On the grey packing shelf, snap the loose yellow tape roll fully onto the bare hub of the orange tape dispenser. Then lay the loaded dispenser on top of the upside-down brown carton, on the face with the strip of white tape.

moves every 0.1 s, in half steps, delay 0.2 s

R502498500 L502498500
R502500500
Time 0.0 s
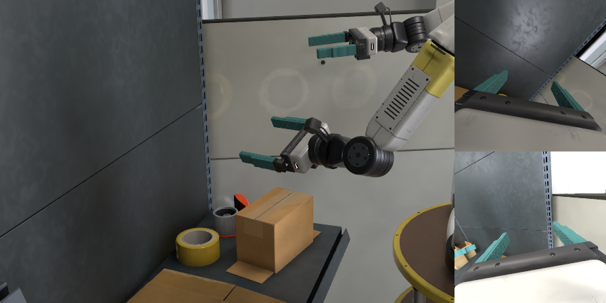C520 R550580648400507495495493600110e685542605 L510612565427507568561460569110e616539516

R496504501502500498500
R486508502501500496500
R476514504503502493500
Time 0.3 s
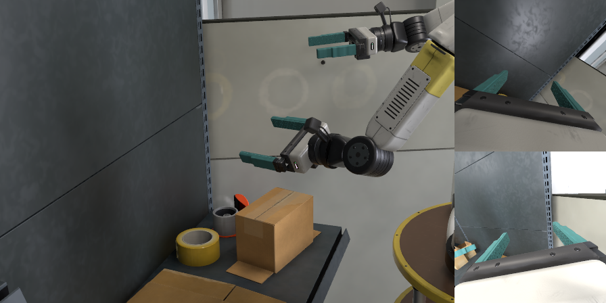C520 R550580648400507495494493600110e685542605 L510612565427507568561460569110e616539516

R467520508505502491500
R457526509504502487500
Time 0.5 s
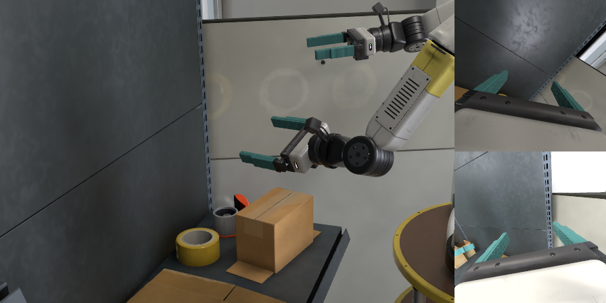C520 R548581648401509495494492600110e683541606 L510611565427507568561460569110e616539515

R446534507504502485500
R438540506505504483500
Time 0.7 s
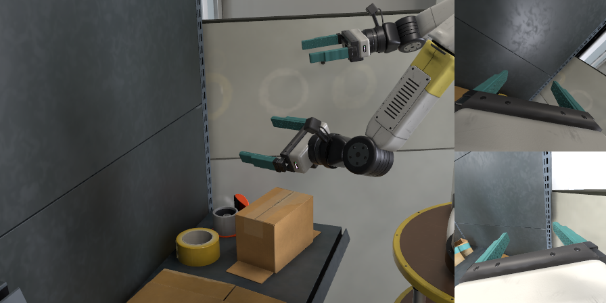C520 R544583649401512496495491599110e680541607 L510611565427507568561460569110e616539515

R432546507507504481500
R426552504507504481500
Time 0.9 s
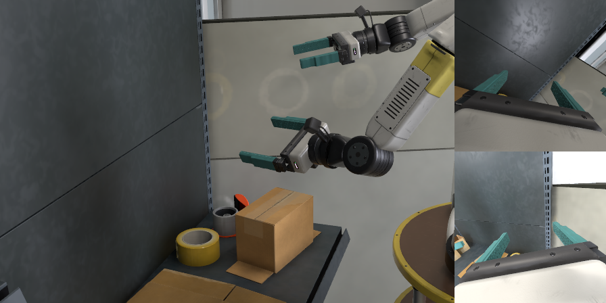C520 R538587650402518497495490599110e675540611 L510612565427507568561460569110e616539516

R421558499507504481500
R416564494507502479500
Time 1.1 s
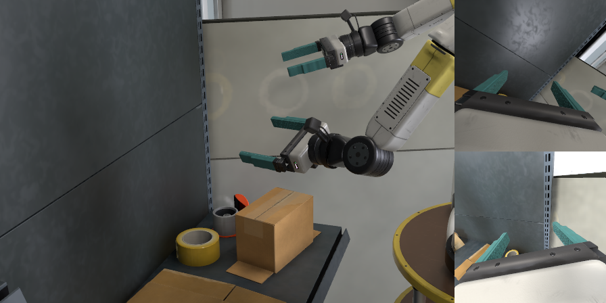C520 R530592651403526499495487599110e667539615 L510612565427507568561460569110e616539516

R415568490505502479500
R414574484505502479500e404518544
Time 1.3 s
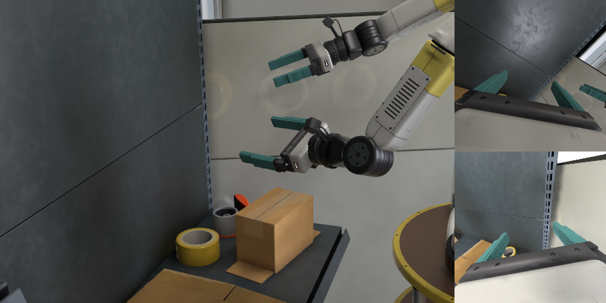C520 R521599651406533501495485599110e659539619 L510612565427507568561460569110e616539516

R415578478505504479500e402526547
R421582475503504479500e402532545
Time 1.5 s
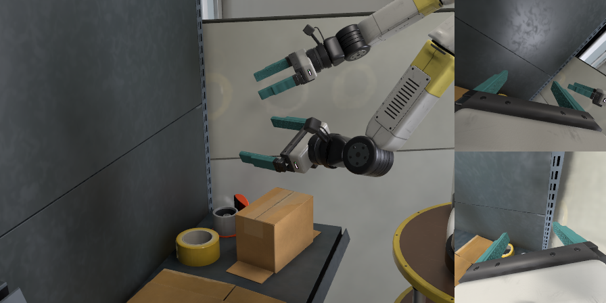C520 R511607650409541502495484599110e648540623 L510612565427507568561460569110e616539516

R425584464503502479500e401540541
R429584461501502480500
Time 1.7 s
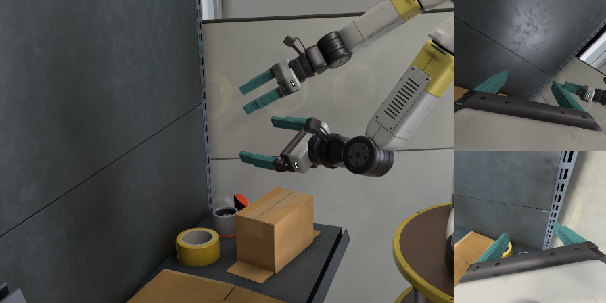C520 R501616648413548504494483598110e637543629 L510612565427507568560460569110e616539515

R434586458499504480500
R442586457497504480500e408558530
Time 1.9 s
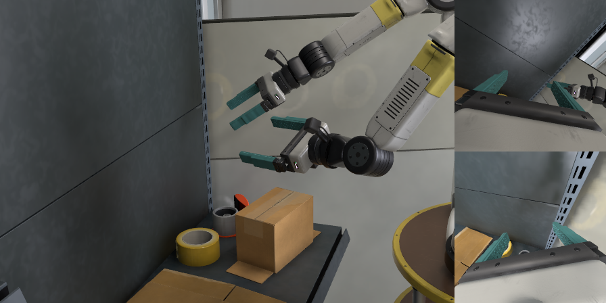C520 R492626644417556505494482598110e627547633 L510612565427507568560460569110e616539516

R451584451497504480500e414562531
R462582456495506481500e419566528
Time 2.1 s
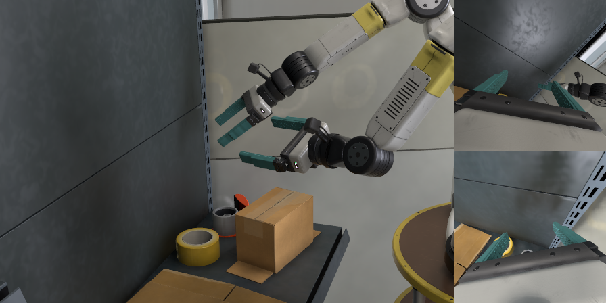C520 R484636640422562505494484598110e616552637 L510612565427507568560460569110e616539516

R468578455493504481500e425568523
R477576457493504481500e432568517
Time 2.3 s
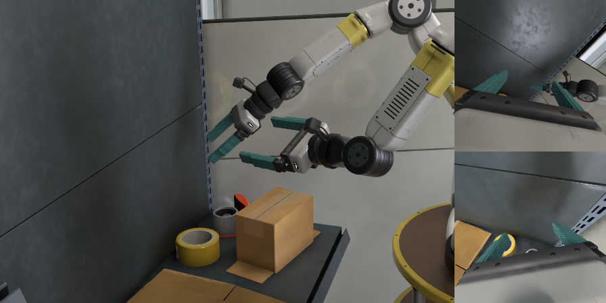C520 R479645634427568506494485599110e607559641 L510612565427507568561460569110e616539516

R483572458493506481500e438566514
R490566461493506483500e445564513
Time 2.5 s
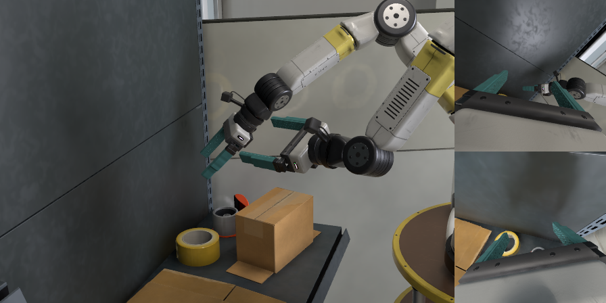C520 R475654629433574505495489599110e599566643 L510612565427507568561460569110e616539516

R494560466493504485500e453562510
R499552470493504485500e461556509
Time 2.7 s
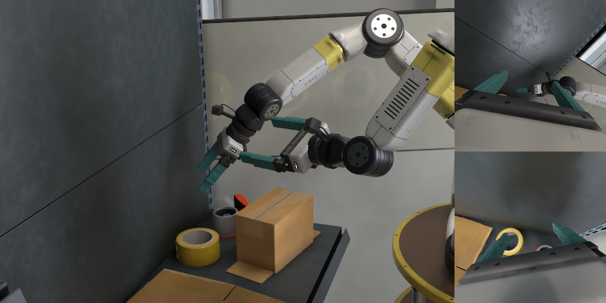C520 R472665623440580504496493600110e589577645 L510612565427507568561460569110e616539516

R502544473494504487500e466550506
R503538479494502489500e472544505
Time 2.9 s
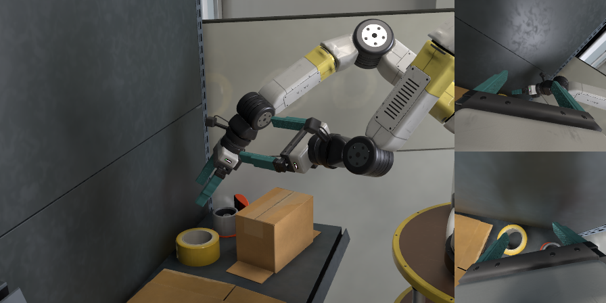C520 R471670621444583503497494600110e587580646 L510612565427507568561460569110e616539516

R503530483494502491500e478538502
R504522487497502492500e482528501
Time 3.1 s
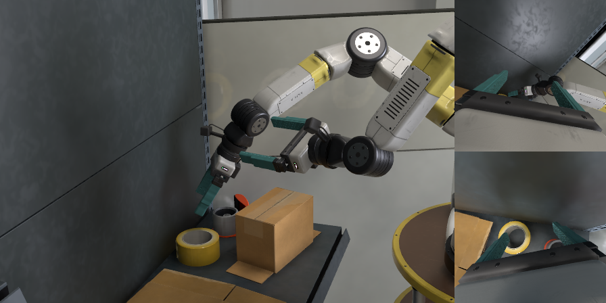C520 R471675618449586502499497600110e583585646 L510612565427507568561460569110e616539515

R505512491499502496500e488520500
R503504495500500498500e494512501
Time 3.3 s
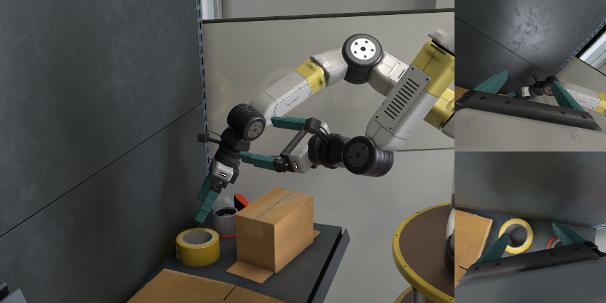C520 R471679616452588500499499600110e581589647 L510612565427507568561460569110e616539515

hold
hold
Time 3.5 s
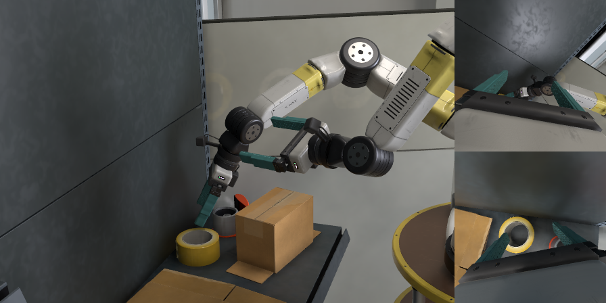C520 R472681615454589500500500600110e580591647 L510612565427507568561460569110e616539515

hold
hold
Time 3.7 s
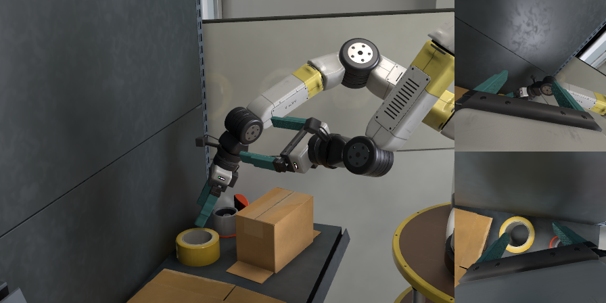C520 R471681615454589500500500600110e580591647 L510612565427507568561460569110e616539515

hold
R504498501
R506496501
hold
R502498500
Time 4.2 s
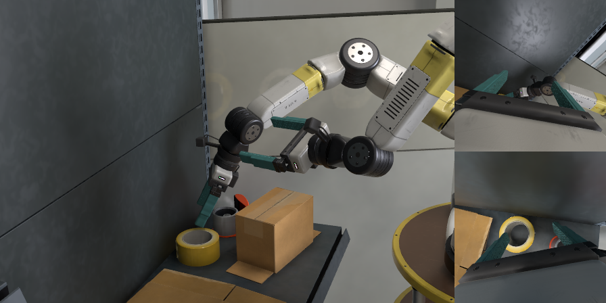C520 R472681615454589500500500600110e580591647 L510612565427507568561460569110e616539516

hold
R500502500500500498460
R496514499499500492460
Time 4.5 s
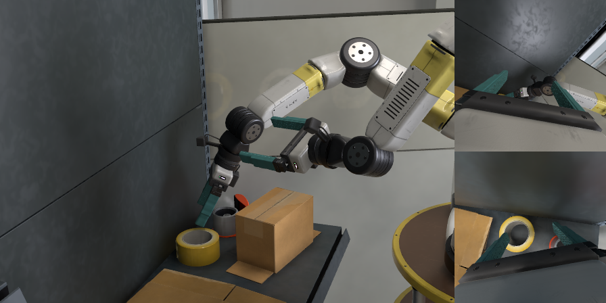C520 R472680615454589500500500600110e580591647 L510612565427507568561460569110e616539516

R492530499500500486460
R492538499499500484500
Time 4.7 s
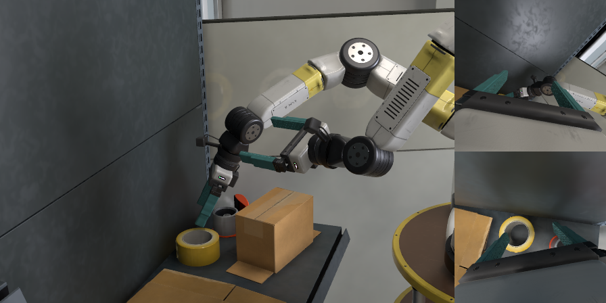C520 R472681615455589500500500600110e580591647 L510612565427507568561460569110e616539516

R493540497500500488500
R498538498501500494460
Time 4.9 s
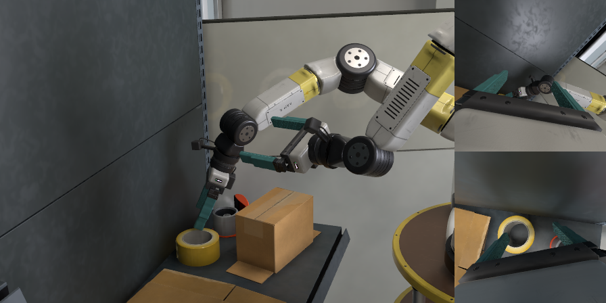C520 R471684615460592500500500600110e577596646 L510612565427507568561460569110e616539515

R500532500502500498468
R502516502
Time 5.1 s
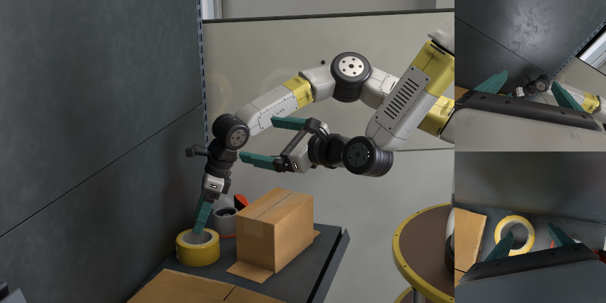C520 R469689614465594499500501600075e573600644 L509612565427507568561460569110e616539516

hold
R502498502
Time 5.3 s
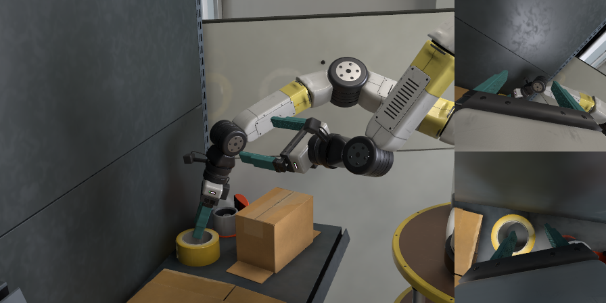C520 R469693614466594500500500600070e572603643 L510612565427507568561460569110e616539516

hold
hold
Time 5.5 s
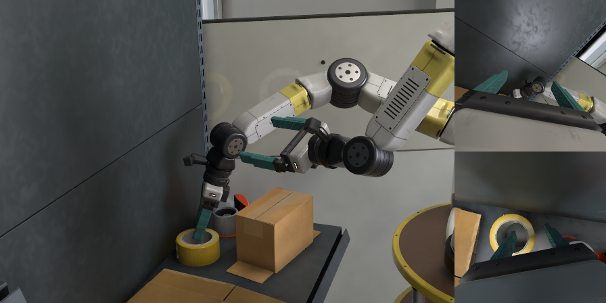C520 R469693614466594500500500600070e572603643 L510612565427507568561460569110e616539516

R502498500500500500460
R502498500500500500460
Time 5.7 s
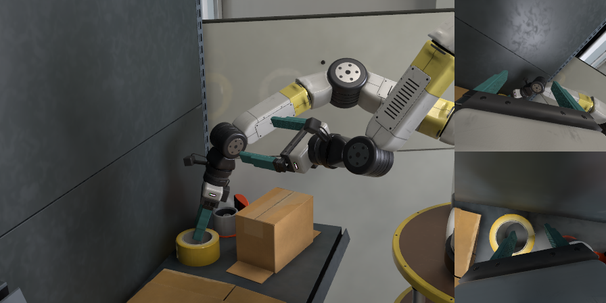C520 R469693614466594500500500600063e572603643 L510612565427507568561460569110e616539516

R502498500500500502477
hold
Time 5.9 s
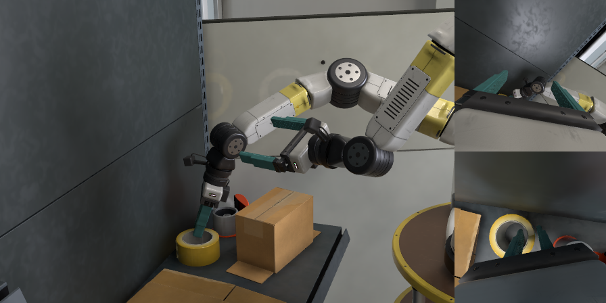C520 R469693614466594500500500600023e572603643 L510612565427507568561460569110e616539515

hold
hold
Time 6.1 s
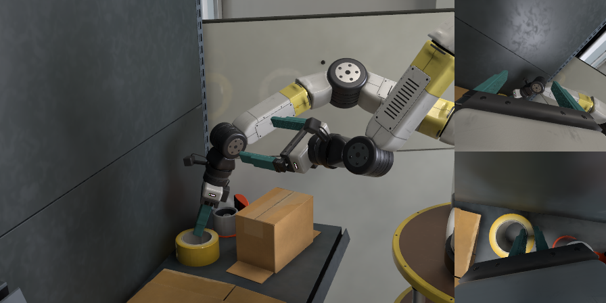C520 R469693614465594500500500600020e572603643 L510612565427507568561460569110e616539516

R502472500
R502446502
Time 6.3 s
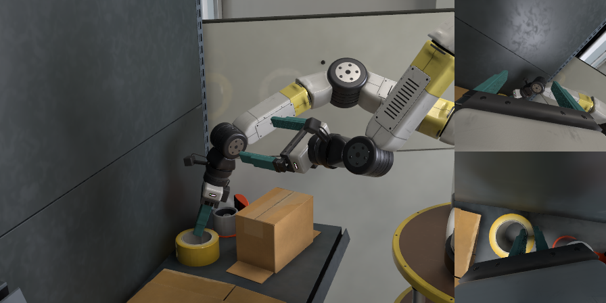C520 R469693614465594500500500600020e572603643 L510612565427507568561460569110e616539516

R507422507
R513412518
